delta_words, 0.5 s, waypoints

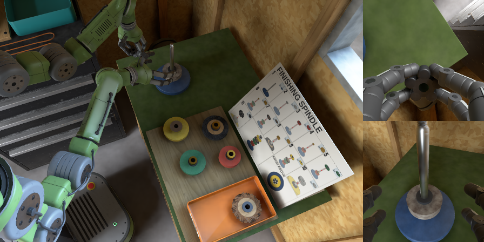R -63 928 687, 63 50 60, 69 0 -73, 106, tips 18 -61 147, 18 60 146, -18 61 146, -18 -61 147. L -187 999 823, 0 100 0, -95 0 32, 10, tips 18 13 146, 18 -13 146, -18 -22 147, -18 23 146. Base. Camera 1073, 2 90 44, 100 -2 0

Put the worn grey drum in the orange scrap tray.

R right 26 down 40 away 25 close 1t500500501i500500500m500500501 L right 0 close 10t500489495i501513494m501530486r501474490 B500500500
